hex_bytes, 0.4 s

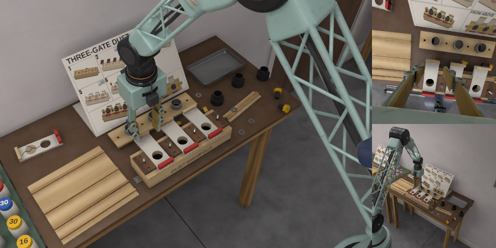R -116 987 800, -1 100 1, 80 0 60, 65. Camera 1117, 1 77 64, 100 -1 0

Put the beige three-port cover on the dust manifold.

AE7A8E866800800800AD1
